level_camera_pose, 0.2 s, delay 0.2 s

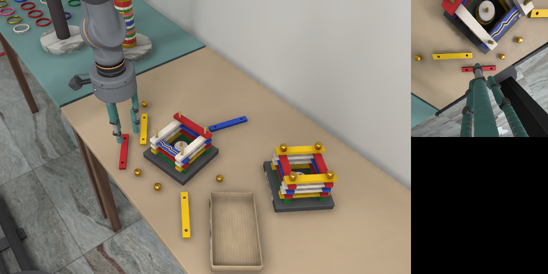R -190 674 649, 1 100 1, 72 0 -70, 43. Camera 760, 3 73 68, 100 -4 0
R453668412501600501572500430043

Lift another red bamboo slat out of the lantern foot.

R469657414501600501588500453043
